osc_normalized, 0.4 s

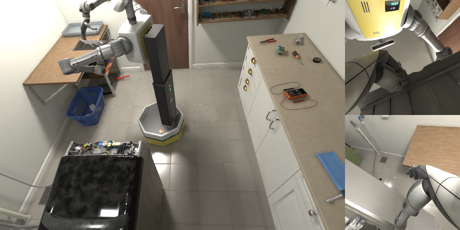R 540 -25 1244, -60 39 -70, 80 31 -51, 104, tips 6 -32 120, 25 134 120, 7 134 121, -11 135 116. L 413 45 1221, 54 -50 67, 83 23 -50, 0, tips 18 -45 133, 25 -57 135, 7 -57 136, -11 -47 60. Base. Camera -713 1248 2017, 25 -58 -78, -95 -30 -9

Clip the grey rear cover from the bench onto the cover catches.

[-0.113, 0.048, -0.118, 0.015, 0.022, 0.007, -1.00, 0.000, 0.000, 0.000, 0.000, 0.000, 0.000, 0.000, 0.000, 0.000, 0.000, 0.000, 0.000, 0.000, 0.000, 0.000, 0.000, 0.000, 0.000, 1.00, 0.000, 0.006, 0.000, 0.000, 0.000, 0.000, -0.001, 0.002, -0.007, 0.000, 0.000, 0.000, 0.000, 0.000, 0.000]
